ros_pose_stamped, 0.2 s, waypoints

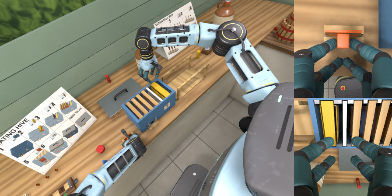R 561 -222 1126, 0 0 -100, 16 99 0, 27, tips 19 -22 131, 19 21 131, -19 21 131, -19 -22 132. L 506 68 891, 51 -8 -86, -16 -99 0, 15, tips 19 16 131, 19 -16 131, -19 -7 132, -19 7 132. Base. Camera 178 133 1673, 46 -36 -81, -75 -64 -15
right_pose: {position: {x: 0.5609, y: -0.2225, z: 1.1264}, orientation: {x: 0.080, y: 0.997, z: 0.001, w: 0.001}}
right_gripper: {position: 0.0267}
right_thumb: {thumb_x: 0.0186, thumb_y: -0.0215, thumb_z: 0.1309}
right_index: {index_x: 0.0186, index_y: 0.0214, index_z: 0.1315}
right_middle: {middle_x: -0.0186, middle_y: 0.0213, middle_z: 0.1314}
right_ring: {ring_x: -0.0186, ring_y: -0.0217, ring_z: 0.1315}
left_pose: {position: {x: 0.5058, y: 0.0679, z: 0.8910}, orientation: {x: 0.960, y: -0.077, z: 0.267, w: 0.022}}
left_gripper: {position: 0.0153}
left_thumb: {thumb_x: 0.0186, thumb_y: 0.0158, thumb_z: 0.1315}
left_index: {index_x: 0.0186, index_y: -0.0157, index_z: 0.1315}
left_middle: {middle_x: -0.0186, middle_y: -0.0066, middle_z: 0.1316}
left_ring: {ring_x: -0.0186, ring_y: 0.0067, ring_z: 0.1315}
base: {forward: 0.0000, left: 0.0000, turn_left: 0.000}

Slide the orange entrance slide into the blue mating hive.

right_pose: {position: {x: 0.5610, y: -0.2224, z: 1.1264}, orientation: {x: 0.080, y: 0.997, z: 0.001, w: 0.001}}
right_gripper: {position: 0.0263}
right_index: {index_x: 0.0186, index_y: 0.0206, index_z: 0.1310}
right_middle: {middle_x: -0.0186, middle_y: 0.0209, middle_z: 0.1313}
right_ring: {ring_x: -0.0186, ring_y: -0.0210, ring_z: 0.1314}
left_pose: {position: {x: 0.5059, y: 0.0674, z: 0.8924}, orientation: {x: 0.960, y: -0.077, z: 0.267, w: 0.022}}
left_gripper: {position: 0.0003}
left_thumb: {thumb_x: 0.0186, thumb_y: 0.0038, thumb_z: 0.1265}
left_index: {index_x: 0.0186, index_y: 0.0033, index_z: 0.1235}
left_middle: {middle_x: -0.0186, middle_y: 0.0074, middle_z: 0.1226}
left_ring: {ring_x: -0.0186, ring_y: -0.0073, ring_z: 0.1226}
base: {forward: 0.0000, left: 0.0001, turn_left: 0.000}
